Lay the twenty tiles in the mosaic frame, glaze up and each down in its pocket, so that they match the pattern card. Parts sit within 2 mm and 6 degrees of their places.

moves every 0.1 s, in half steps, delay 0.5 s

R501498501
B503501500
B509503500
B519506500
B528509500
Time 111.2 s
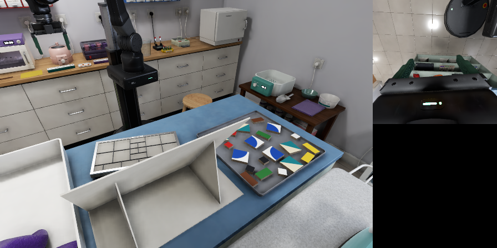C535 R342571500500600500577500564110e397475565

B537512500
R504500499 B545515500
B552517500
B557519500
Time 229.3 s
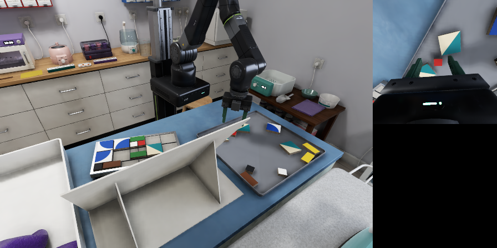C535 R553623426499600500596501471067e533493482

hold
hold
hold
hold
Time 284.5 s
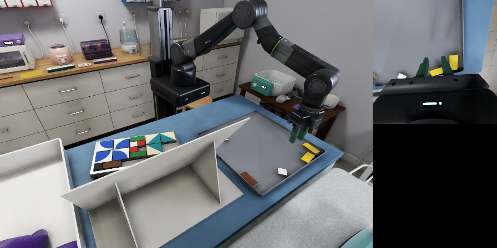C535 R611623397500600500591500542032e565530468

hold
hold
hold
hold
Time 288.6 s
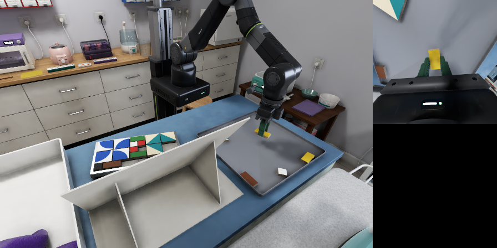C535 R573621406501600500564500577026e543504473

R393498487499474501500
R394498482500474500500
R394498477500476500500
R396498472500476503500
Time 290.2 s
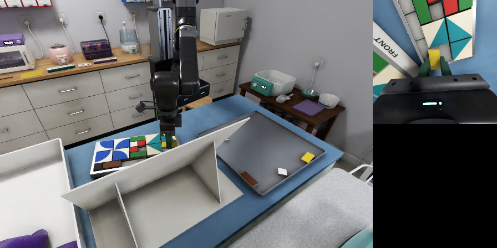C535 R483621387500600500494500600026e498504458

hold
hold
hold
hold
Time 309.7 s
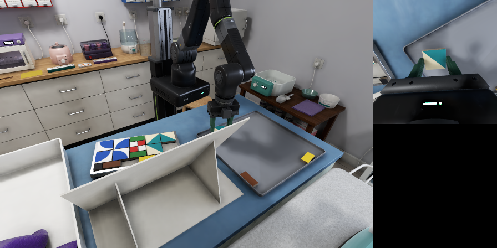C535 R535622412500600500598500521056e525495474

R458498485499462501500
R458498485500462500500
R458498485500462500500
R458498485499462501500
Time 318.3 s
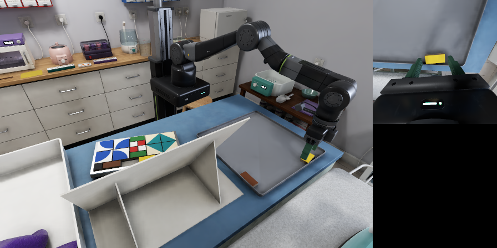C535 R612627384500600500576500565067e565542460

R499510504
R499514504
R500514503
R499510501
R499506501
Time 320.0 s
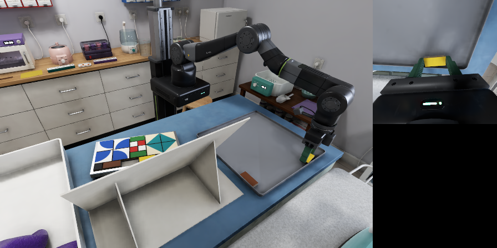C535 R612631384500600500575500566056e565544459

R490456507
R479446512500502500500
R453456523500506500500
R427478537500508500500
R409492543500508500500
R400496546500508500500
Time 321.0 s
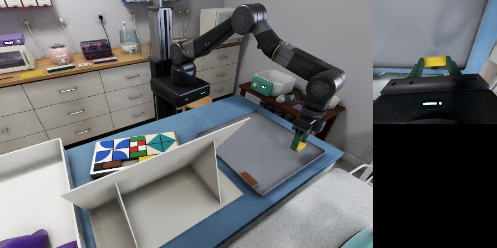C535 R600620390500600500578500562056e559528464

R388498527501510501500
R388498522501508501500
R388498516500508500500
R387498512500510500500
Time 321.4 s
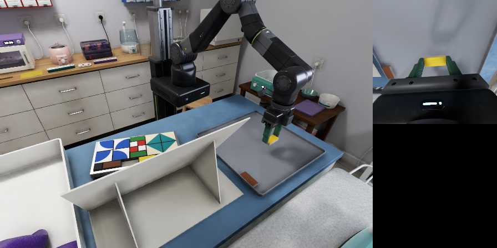C535 R578620398500600500582500557056e547512468

R385498508499510501500
R388498502500508503500
R388498496501508501500
R388498491500510500500
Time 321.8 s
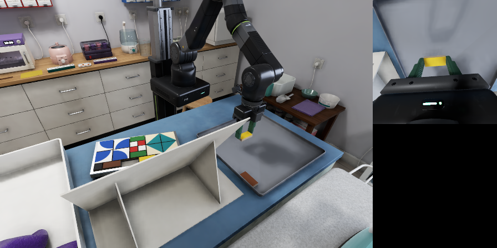C535 R554620403500600500586500552056e535502471

R387498486500510500500
R389498482499508501500
R390498475499508501500
R392498471499510501500
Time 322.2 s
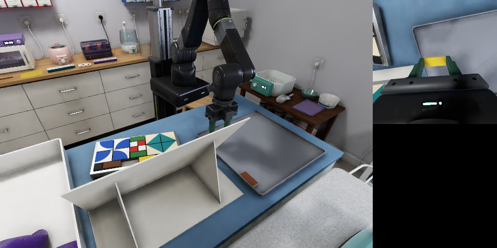C535 R530620404500600500589500546056e523497470

R393498467501510501500
R396498464501508501500
R398498457499508501500
R398498454499510501500
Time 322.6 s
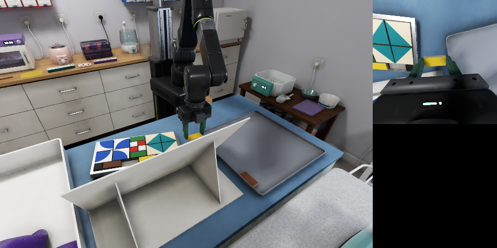C535 R506620400500600500592500540056e511497467

R401500451499510501500
R403504449500508500500
R412510449500508500500
R422514453499508501500
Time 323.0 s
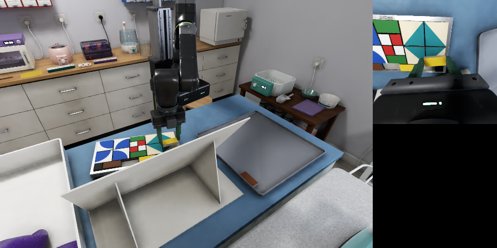C535 R483620392500600501594500534056e499501462

R448512469499506501500
R473506484
R492502494
hold
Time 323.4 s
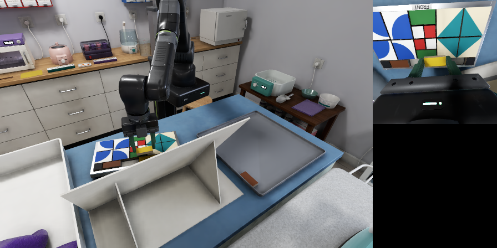C535 R461621381500600501596500527056e488509454

hold
hold
hold
R501496504
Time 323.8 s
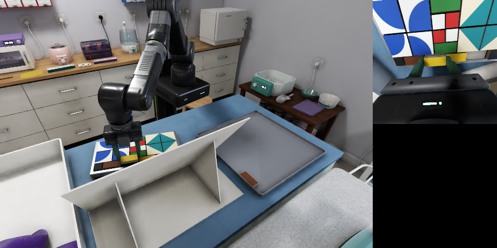C535 R452624374500600500597500524056e481517448

hold
R501496504
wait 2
R501502501500500500507
R501508501
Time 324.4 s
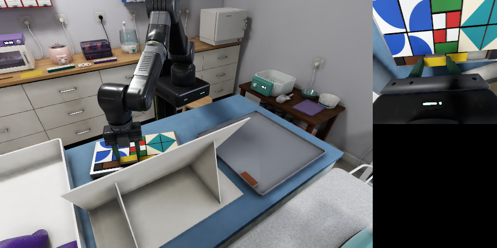C535 R452624375500600500597500524056e481517448

R500512503
R500510503
R500508503
hold
hold
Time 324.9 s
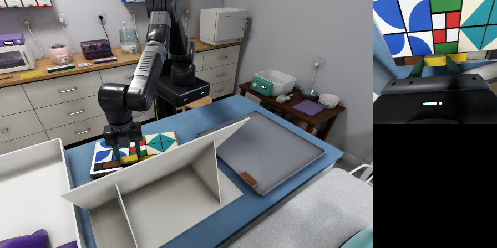C535 R452625374500600501597500524056e481517448

R500498503
hold
hold
R501498501500500500510
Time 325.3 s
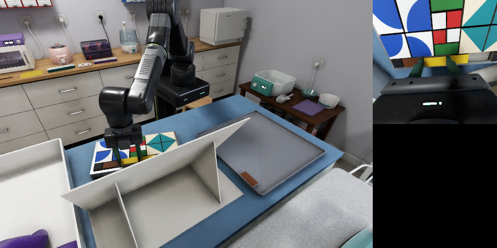C535 R452627375500600501597500524056e481518447

R501498501500500500505
hold
hold
hold
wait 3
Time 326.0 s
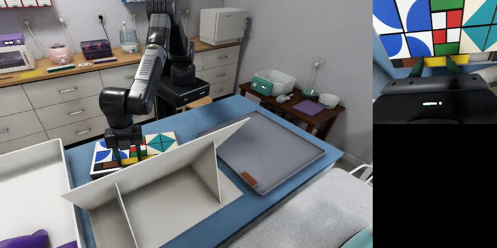C535 R452627374500600501597500524056e481519447

R501492504
R503486506497502500500
R514478512497506500500
R528472520497510500460
R553478538497518500460
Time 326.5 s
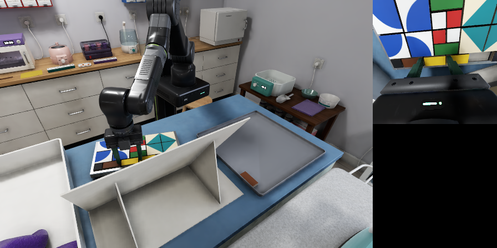C535 R452627374500600501597500524061e481519447

R577490551496524499460
R591496560496528499460
R596496560496530499470
R599498557496530501500
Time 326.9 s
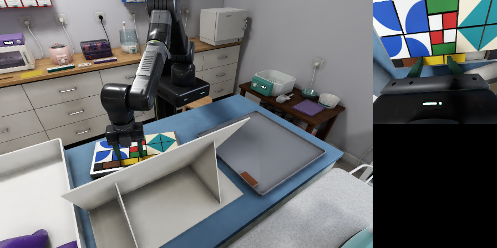C535 R454624376500600499598500521061e482516449

R599498554496528501500
R601498550494528500500
R602498546496528499500
R604498539497528500500
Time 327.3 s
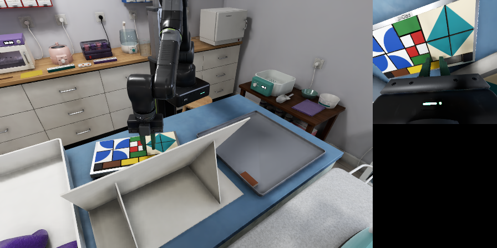C535 R470622386500600496600500503021e490506456

R605498532496530501500
R610498522496530501500
R610498511496528501500
R610498494494528500500
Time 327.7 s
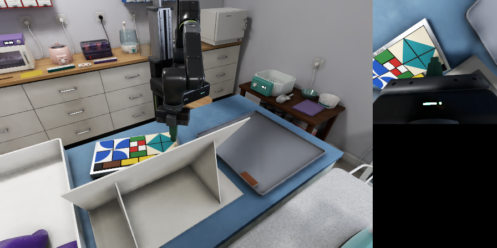C535 R495622398498600492598500479000e505497466

R607498475494530500500
R597498454496530501500
R585498435496528501500
R568500418496528501500
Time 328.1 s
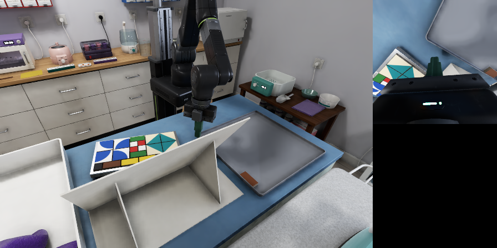C535 R515622403495599491592501460000e514495470

R554500406496528504500
R542502399496528504500
R532506397496528501500
R519512401496528501500
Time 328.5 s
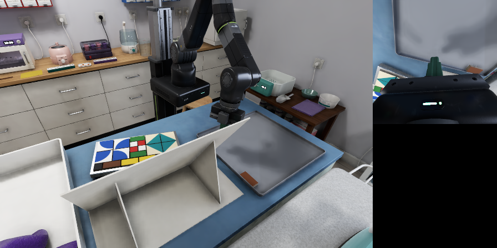C535 R537622395491599489581501441000e527500469

R512518411496526504500
R505514439497518503500
R503508469497510500500
R500500489
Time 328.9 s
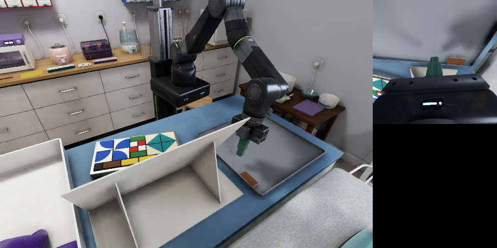C535 R548622375486598489567501426000e535514459

hold
hold
hold
R500504503
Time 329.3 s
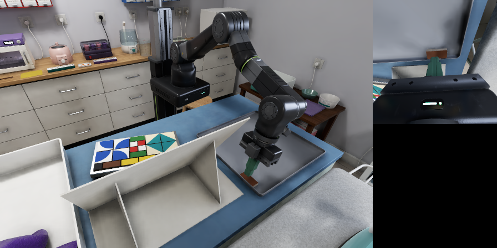C535 R551626358482598490554501416000e539532448

R500510503
R500514503
R500512503
R500508503
R500506503
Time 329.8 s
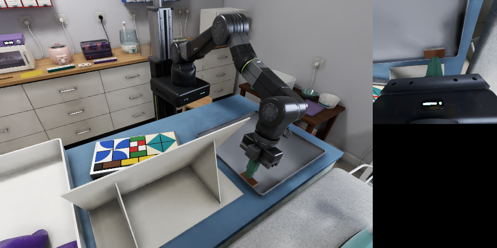C535 R551626357483598489553500415000e539534447

R501502504
hold
R504500504
R506500506
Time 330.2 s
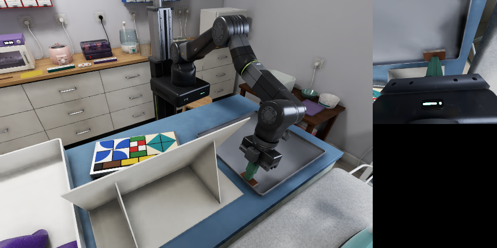C535 R551629357483598489553500415000e539536446

R507500507
R506500506
R506500506
R506500506
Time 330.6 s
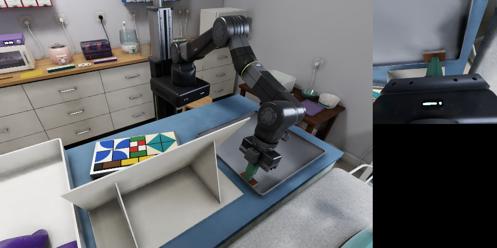C535 R551630357483598489553500415000e539536446

R507500507
R507500507
R507500507
R506500506
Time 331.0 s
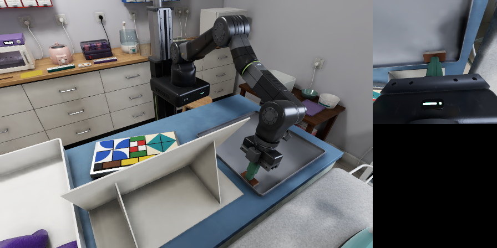C535 R552630358482598489553500415000e540536446

R504500504
R504500504
hold
R500498503
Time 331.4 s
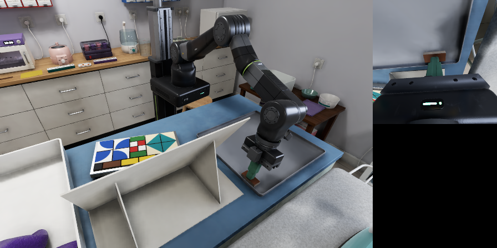C535 R553630359482598489553500415000e541535447

R500490503
R500484503500500500540
R500480503500500500540
R500482503500500500540
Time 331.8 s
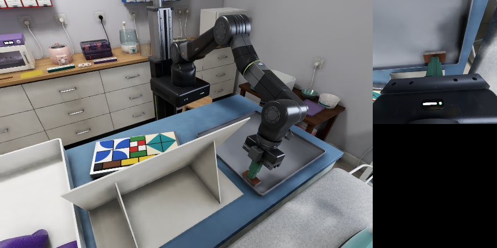C535 R554630359482598489553500415000e541535447

R499488501500500500540
R499494501500500500533
hold
hold
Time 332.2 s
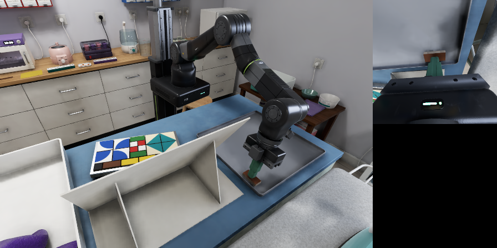C535 R554628359483598489553500415000e541534448

hold
R501500501501500499500
R504502504506500489500
R506502506513500479500
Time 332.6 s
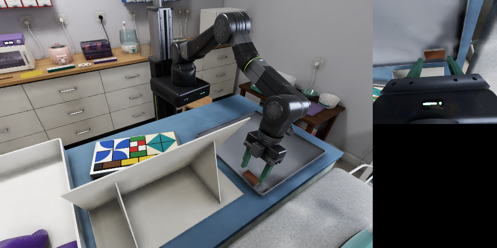C535 R554626359483598489553500415067e541533448

R503498506515500475500
R503498506513500479500
hold
R503498503501500496500
hold
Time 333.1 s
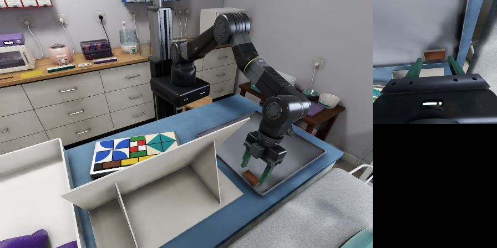C535 R555627360486599491553500415067e540534447

hold
R499504501
R497510500
R497514500
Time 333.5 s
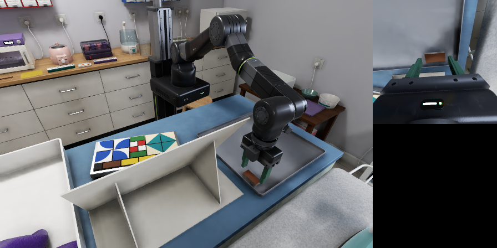C535 R555626360499600500553500415067e536535445

R499514501
R500512503
R500506503
R500502503
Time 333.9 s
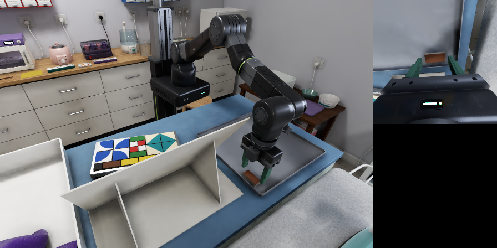C535 R556627360500600500553500415067e536535445

R500500503500500500486
hold
hold
hold
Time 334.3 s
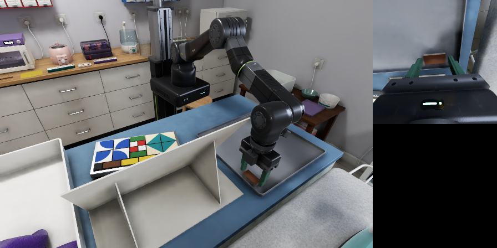C535 R555630360500600500553500415067e536537444

hold
hold
hold
hold
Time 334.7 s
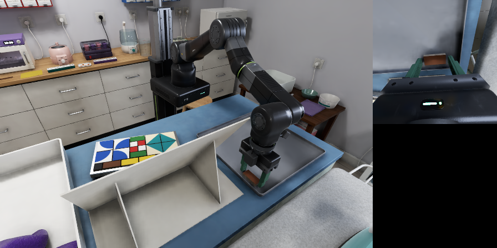C535 R555631360500600500553500415067e536537444

R500486503500500500490
R499474504
R497456511500498500500
R494448523500492500500
R488456551500482500500
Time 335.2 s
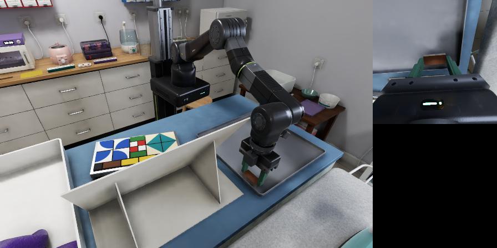C535 R555631360500600500553500415056e536537444

R479478579500472500500
R470490596500466500500
R463496603500466500500
R454498605501466501500
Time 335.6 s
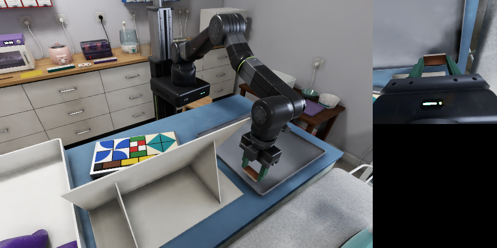C535 R555625361500600500554500416056e536534445

R446498599501464501500
R435498591501464501500
R422498580500464500500
R408498560500464500500
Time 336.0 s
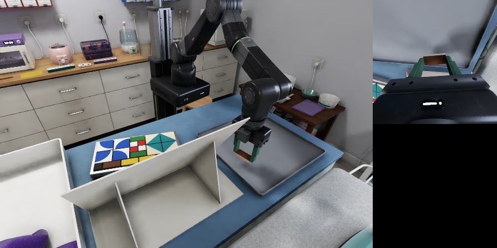C535 R550620378500600500571500429056e533517455

R399498536501464501500
R394498508501464501500
R393498487500464500500
R396498467500464500500
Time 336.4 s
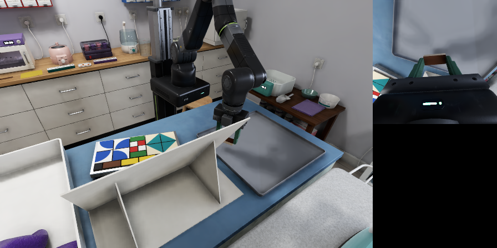C535 R537621398500600500587500451056e526502466

R401500451500464503500
R405502442500464503500
R412504437500464500500
R422508436500466500500
